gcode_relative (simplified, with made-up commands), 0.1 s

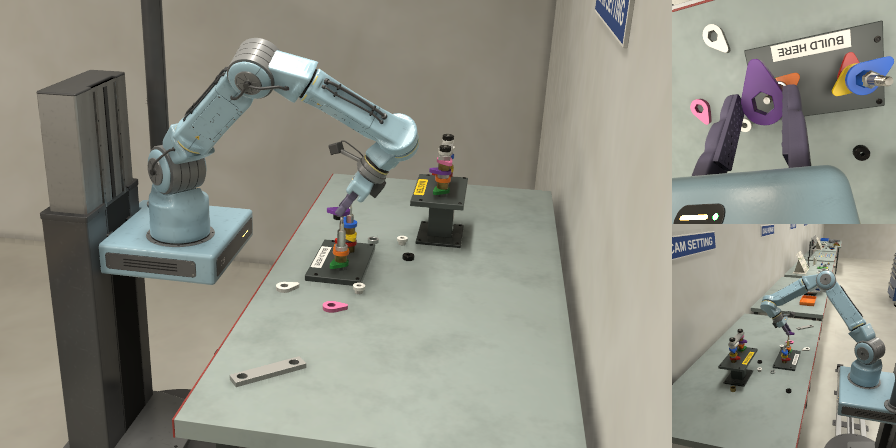R 492 -118 160, -57 0 -82, -1 100 0, 34. Base. Camera 790 -1773 783, -17 91 -37, 98 20 2

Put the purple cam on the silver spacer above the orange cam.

G91 G1 X0.1 Y0.0 Z-7.5 A0.0 B0.0 C-0.3 S24.4
